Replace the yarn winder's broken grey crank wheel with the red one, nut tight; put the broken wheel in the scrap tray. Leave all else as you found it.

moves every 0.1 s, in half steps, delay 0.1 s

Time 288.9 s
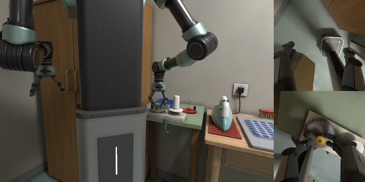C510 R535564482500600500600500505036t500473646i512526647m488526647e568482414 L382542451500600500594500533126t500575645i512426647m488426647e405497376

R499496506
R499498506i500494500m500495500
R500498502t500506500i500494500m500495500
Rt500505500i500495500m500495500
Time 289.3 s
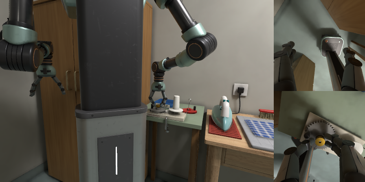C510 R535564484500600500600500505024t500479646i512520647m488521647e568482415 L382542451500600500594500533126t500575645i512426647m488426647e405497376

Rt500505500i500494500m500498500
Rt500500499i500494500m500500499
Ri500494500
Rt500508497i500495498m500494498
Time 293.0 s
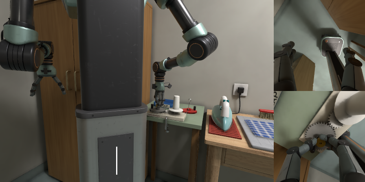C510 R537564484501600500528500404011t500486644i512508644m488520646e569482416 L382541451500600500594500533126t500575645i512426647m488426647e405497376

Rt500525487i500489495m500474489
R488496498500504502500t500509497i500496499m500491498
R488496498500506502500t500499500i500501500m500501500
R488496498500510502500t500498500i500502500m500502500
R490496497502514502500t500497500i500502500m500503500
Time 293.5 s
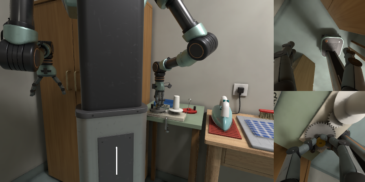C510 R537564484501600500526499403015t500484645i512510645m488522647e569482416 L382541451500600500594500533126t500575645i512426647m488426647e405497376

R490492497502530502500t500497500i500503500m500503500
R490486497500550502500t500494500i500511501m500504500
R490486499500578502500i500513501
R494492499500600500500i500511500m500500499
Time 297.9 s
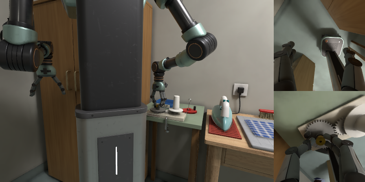C510 R535564483500600500568500427021t500481646i512519647m488520647e568482415 L382541451500600500594500533126t500575645i512426647m488426647e405497376

R498500500500488500500t500503499i500496499m500496499
R500500500500472500500t500507497i500492497m500490498
R500498498500450500500t500509496i500488496m500487497
R500498498500422500500t500510496i500489496
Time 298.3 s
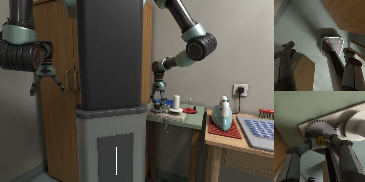C510 R535564484500600500582500443018t500483646i512517647m488519647e568482415 L382541451500600500594500533126t500575645i512426647m488426647e405497376

R500498498500400502500t500512495i500489496m500488496
R500498498500390500500t500514494i500489496m500488496
R500498500502384500500i500488496
R500498500502388500500
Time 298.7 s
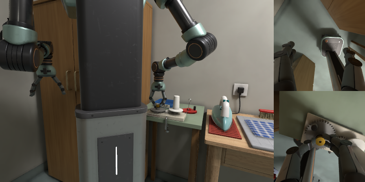C510 R535564483500600500599500516017t500483646i512516647m488518647e568482415 L382541451500600500594500533126t500575645i512426647m488426647e405497376

R502498500500386500500i500489496
R502498500500388500500
R502498502500388500500
R502498502502384500500
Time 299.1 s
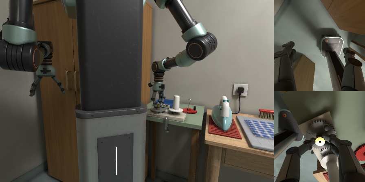C510 R535564483500600500556500583017t500482646i512515647m488517646e568482415 L382541451500600500594500533126t500575645i512426647m488426647e405497376

R502498502502384500500
R503498504502386500500
R503498504500386500500
R503498504500388500500
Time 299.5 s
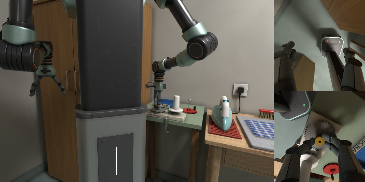C510 R535564482500600500487500599017t500482646i512515646m488517646e569482415 L382541451500600500594500533126t500575645i512426647m488426647e405497376

R503498506502386500500
R503498506502386500500
R503498506502388500500t500516493i500491496m500491497
R501498508500384500500
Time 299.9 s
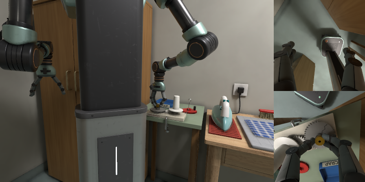C510 R536564482500600500413500549017t500482646i512515647m488517646e569482415 L382541451500600500594500533126t500575645i512426647m488426647e405497376

R501498508500386500500
R499498508502388502500
R497498508502388502500
R497496508502386500500
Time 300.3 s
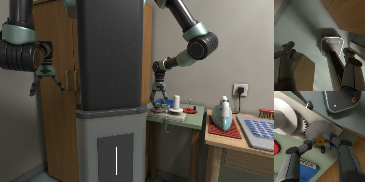C510 R536564483500600500405500469017t500483645i512516646m488518646e569482415 L382541451500600500594500533126t500575645i512426647m488426647e405497376

R497496506502388500500
R495498507502386500500
R495498505502386500500
R495496505500386502500
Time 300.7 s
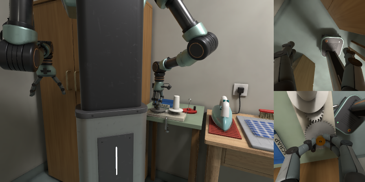C510 R536564483501600500458500409017t500484645i512517647m488519647e569482415 L382541451500600500594500533126t500575645i512426647m488426647e405497376

R494496503500390502500
R494498503502412500500
R494498501502436500500
R496496501502462500500i500488496m500488496
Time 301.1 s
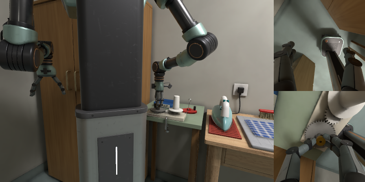C510 R536564484500600500522500403017t500484645i512517647m488519647e569482415 L382541451500600500594500533126t500575645i512426647m488426647e405497376

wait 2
R496498501
Rt500510496i500491497m500490497
R496498501500504500500t500503499i500497499m500497499
R496498501500508500500t500499500i500501500m500501500
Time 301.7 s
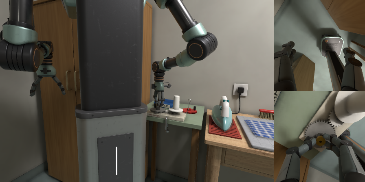C510 R536564484500600500528500404017t500484645i512517647m488519647e568482415 L382541451500600500594500533126t500575645i512426647m488426647e405497376

R496498501500510502500t500498500i500502500m500502500
R498496500500514502500t500497500i500503500m500503500
R498492500500530500500t500496500i500503500m500503500
R498488498500550500500i500503500m500503500
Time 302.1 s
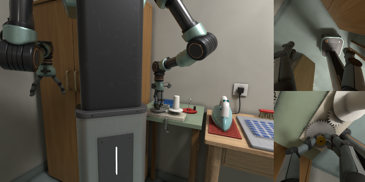C510 R535564484500600500520500402023t500481645i512521647m488523647e569482416 L382541451500600500594500533126t500575645i512426647m488426647e405497376

R500490498500578500500t500497500
R502496498500598500500i500501499m500500499
R502500498500608500500m500499500
R502500498500610500500m500499500
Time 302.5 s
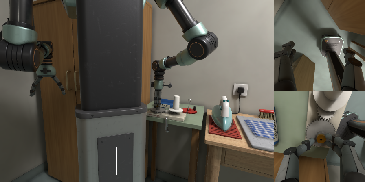C510 R535562484500600500461500408029t500478645i512523647m488524647e570481416 L382541451500600500594500533126t500575645i512426647m488426647e405497376

R501498496500610500500i500499500
R501498496500610500500t500499500
R502498498500610500500
R500498498500612500500t500498500
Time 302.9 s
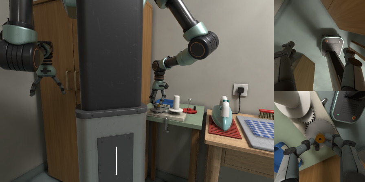C510 R536562484500600500407500464029t500478645i512523646m488524647e570481416 L382541451500600500594500533126t500575645i512426647m488426647e405497376

R499498496500610500500m500499500
R499498496500610500500t500499501
R500498498500612500500
R498498498500610500500
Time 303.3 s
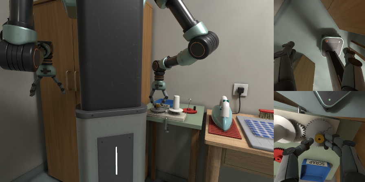C510 R536562483500600500410500543030t500476645i512522646m488523647e570481415 L382541451500600500594500533126t500575645i512426647m488426647e405497376

R498498498500610500500
R498498498500612502500
R500500498500610502500
R500500498500612500500
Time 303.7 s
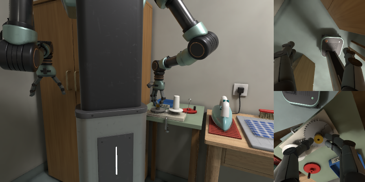C510 R535562483500600500458500591030t500476646i512522646m488523647e570481415 L382541451500600500594500533126t500575645i512426647m488426647e405497376

R500498498500614500500
R498498498500612500500
R498498498500610500500
R498498498500610500500
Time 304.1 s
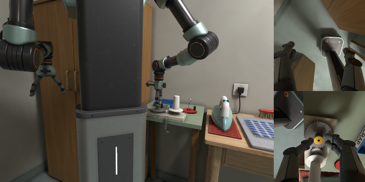C510 R535562483500600500547500588029t500476646i512522646m488523647e569481415 L382541451500600500594500533126t500575645i512426647m488426647e405497376

R500498498500610500500
R500500500500610500500
R500500500500608500500
R498498500500610500500
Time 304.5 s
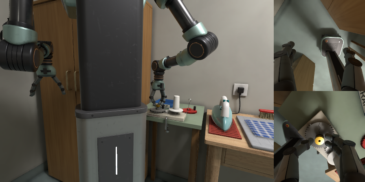C510 R535562483500600500593500538029t500476646i512522646m488523647e569482415 L382541451500600500594500533126t500575645i512426647m488426647e405497376

R500498498500612500500
R500498498500608500500
R500498500500592500500i500501500
R500500500500574500500
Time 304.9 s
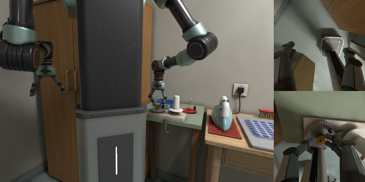C510 R535562484500600500591500460029t500476646i512522646m488523647e569482415 L382541451500600500594500533126t500575645i512426647m488426647e405497376

R500504500500552500500
R500508498500536500500
R500506498500518500500
hold
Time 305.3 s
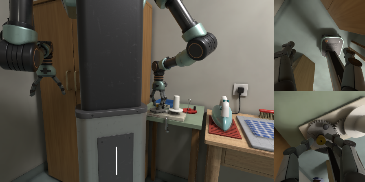C510 R535564484500600500566500425030t500476646i512523647m488523647e568482415 L382541451500600500594500533126t500575645i512426647m488426647e405497376

hold
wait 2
R502498498502496500500t500506500i500495500m500494500
R501498496502494500500
R501498496500494500500t500506500m500494500
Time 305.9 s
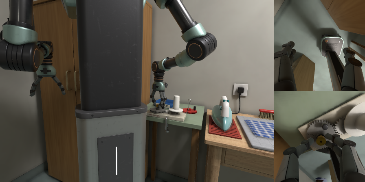C510 R535564484500600500567500425026t500478646i512521647m488521647e569482415 L382541451500600500594500533126t500575645i512426647m488426647e405497376

R500498498500494500500t500506499i500495500m500500499
R500498498500492500500t500501499i500495500
R498498498500488500500i500495500
R500498498500472500500t500505498i500498499m500494499
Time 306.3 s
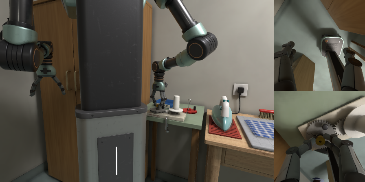C510 R535564483500600500571500429021t500481646i512518647m488520647e569482415 L382541451500600500594500533126t500575645i512426647m488426647e405497376

R500498498500452500500t500511496i500494497m500491498
R500498498500422500500t500510497
R499498496500400500500t500511496i500493497m500492497
R499498496500390500500t500512496m500491498
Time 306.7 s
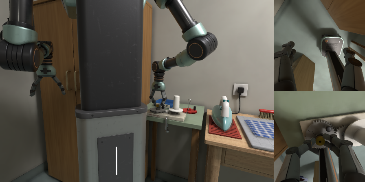C510 R535564483500600500590500457018t500482645i512517646m488518647e569482415 L382541451500600500594500533126t500575645i512426647m488426647e405497376

R499498496500386500500i500493498
R501498496500386500500
R502498498500386500500m500491497
R504498497500388500500t500513495i500492497m500490496
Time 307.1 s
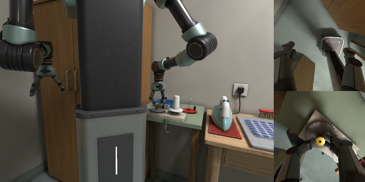C510 R535564483500600500589500545017t500483645i512517646m488518647e568482415 L382541451500600500594500533126t500575645i512426647m488426647e405497376

R504498497502386500500t500515494i500491496m500489496
R504498499502386502500t500516493i500490496m500489496
R504498499500386500500
R504498501500386500500t500516494
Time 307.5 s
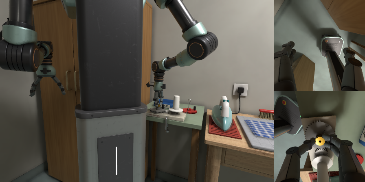C510 R535564482500600500527500596017t500482646i512516646m488517646e569482414 L382542451500600500594500533126t500575645i512426647m488426647e405497376

R504498501500388500500
R504498501502386500500
R503498504502386500500
R503498504502384500500
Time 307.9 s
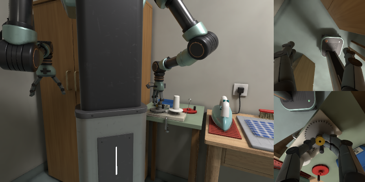C510 R535564482500600500448500585017t500483646i512516646m488517646e569481414 L382541451500600500594500533126t500575645i512426647m488426647e405497376

R503498504500388500500
R501498506500388500500
R501498506502388500500
R499498506502386500500
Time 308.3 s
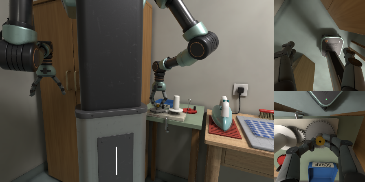C510 R536564482500600499402500520017t500483646i512516646m488518646e570481415 L382541451500600500594500533126t500575645i512426647m488426647e405497376

R499498504502386500500
R499498504500384502500
R497498505500384502500
R497498505500388500500
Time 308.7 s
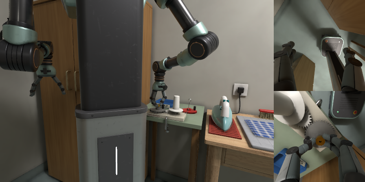C510 R536564483500600500419500441017t500483645i512516646m488518646e570481415 L382541451500600500594500533126t500575645i512426647m488426647e405497376

R496498503502388500500
R496498503502386500500
R496498501502392500500m500487496
R496498501500408500500
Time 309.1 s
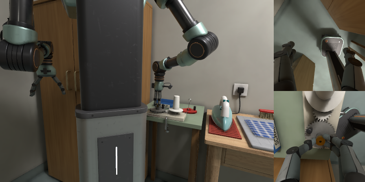C510 R536564483500600500488500401017t500484645i512517646m488518647e569482415 L382541451500600500594500533126t500575645i512426647m488426647e405497376

R496498499500434500500
R496498499500464500500
R498498498500488500500
hold
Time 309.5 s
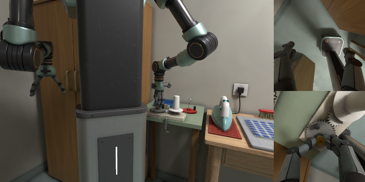C510 R536564483501600500528500404017t500484645i512517646m488518647e569482415 L382541451500600500594500533126t500575645i512426647m488426647e405497376

hold
R498498498500504500500t500511496i500492498m500490497
R498498498500506502500t500504499i500497499m500496499
R498498498500508502500t500499500i500501500m500501500
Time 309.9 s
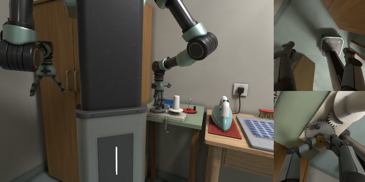C510 R536564483500600500527500404017t500484645i512517646m488519647e569482415 L382541451500600500594500533126t500575645i512426647m488426647e405497376

R498498498500514500500t500498500i500502500m500502500
R498494498500530500500t500497500i500503500m500503500
R500490498500550500500t500496500i500504500m500504500
R502492498500576500500t500495500i500505500
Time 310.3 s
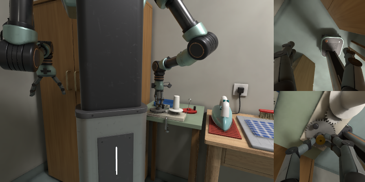C510 R535563483500600500505500400024t500480646i512521647m488522647e570481416 L382541451500600500594500533126t500575645i512426647m488426647e405497376

R502496498500598498500m500501500
R502498498500608498500i500501500
R502498498500610500500
R502498498500612500500
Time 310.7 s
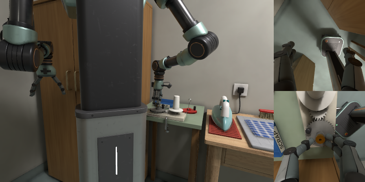C510 R536562483500600500436500423030t500476646i512524647m488523647e570481415 L382541451500600500594500533126t500575645i512426647m488426647e405497376

R502498498500612500500
R500498498500612500500
R499498496500612500500
R499498496500610500500
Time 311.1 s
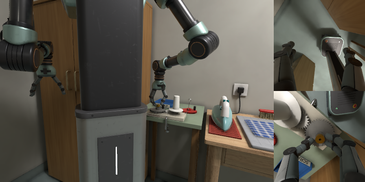C510 R536562483500600500400500493030t500476646i512523647m488523647e570481415 L382541451500600500594500533126t500575645i512426647m488426647e405497376

R499498496500612500500
R500498498500610500500
R500500498500612500500
R500500498500612500500
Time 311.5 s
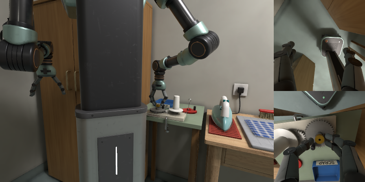C510 R536562483500600500419500559030t500476646i512523647m488523647e571481415 L382541451500600500594500533126t500575645i512426647m488426647e405497376

R498498498500612500500
R498498498500610500500
R498498498500610500500
R498498498500612500500
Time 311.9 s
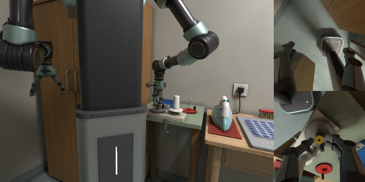C510 R535562483500600500498500600030t500476646i512523647m488523647e570481415 L382541451500600500594500533126t500575645i512426647m488426647e405497376

R498498498500610500500
R500498498500612500500
R500498498500610500500
R500498498500612500500
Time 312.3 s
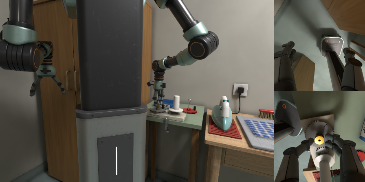C510 R535562483500600500570500571030t500476646i512523647m488523647e570481415 L382541451500600500594500533126t500575645i512426647m488426647e405497376

R498498500500610500500
R498498500500610500500
R500500500500610500500
R500500500500610500500
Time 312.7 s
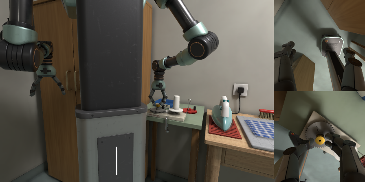C510 R535562483500600500600500499030t500476646i512523647m488523647e570481415 L382541451500600500594500533126t500575645i512426647m488426647e405497376

R500498500500608500500
R502498498500592500500
R502498498500574500500
R500504498500552500500
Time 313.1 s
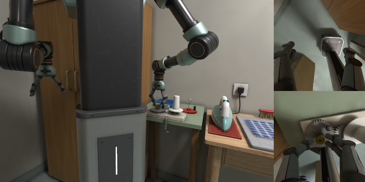C510 R535562483500600500577500436029t500476646i512523647m488523647e570481415 L382541451500600500594500533126t500575645i512426647m488426647e405497376

R500506500500534500500
R500504500500518500500
hold
hold
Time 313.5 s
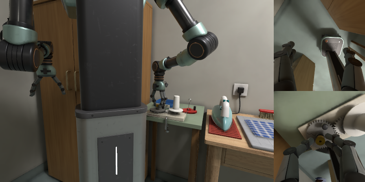C510 R535563483500600500566500425029t500476646i512523647m488523647e569482415 L382541451500600500594500533126t500575645i512426647m488426647e405497376

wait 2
R499500496500498500500t500506500i500495500m500494500
R499500496500494500500
R499500496500494500500t500506500i500495500m500494500
R499498496500494500500t500506500i500495500m500494500
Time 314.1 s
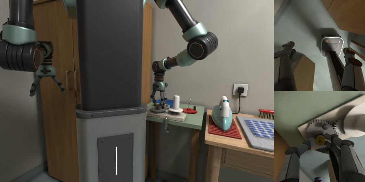C510 R535564483500600500568500427021t500481646i512519647m488519647e569482415 L382541451500600500594500533126t500575645i512426647m488426647e405497376

R500498498500492500500t500501499i500495500m500499499
R500498498500488500500t500504498i500498499m500496498
R500498498500472500500t500510496i500494498m500492497
R498498498502450500500t500516494i500490496m500488496
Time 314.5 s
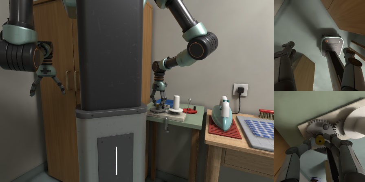C510 R535564483500600500576500435019t500481646i512517647m488517647e569482415 L382541451500600500594500533126t500575645i512426647m488426647e405497376

R498498498502422500500t500517493i500489496m500487496
R499498496500400500500
R499498496500390500500i500489496
R499498496500386500500
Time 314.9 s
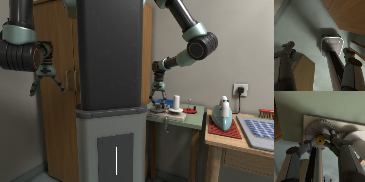C510 R535564483500600500599500486017t500483645i512517647m488517647e569482415 L382541451500600500594500533126t500575645i512426647m488426647e405497376

R501498496502388500500
R502498498502388500500
R502498498500386500500
R502498498500388500500
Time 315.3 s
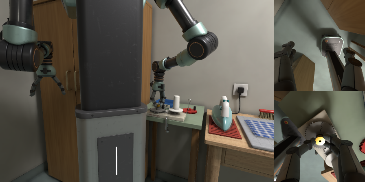C510 R535564482500600500578500563017t500483645i512517646m488517647e569482414 L382541451500600500594500533126t500575645i512426647m488426647e405497376

R502498498500386500500
R502498500500386500500
R502498500500388500500
R502498500500388500500
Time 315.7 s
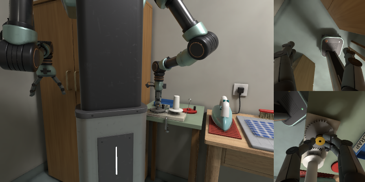C510 R535564482500600500507500600017t500483645i512517646m488517647e569481414 L382541451500600500594500533126t500575645i512426647m488426647e405497376

R502498500500386500500
R502498500500388500500
R500498502500384500500
R500498502500386500500
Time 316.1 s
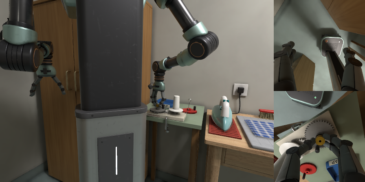C510 R536564482500600500432500573017t500483645i512517646m488517647e570481415 L382541451500600500594500533126t500575645i512426647m488426647e405497376

R500498502500386502500
R500498500500386502500
R498498500502384500500
R498498500502386500500
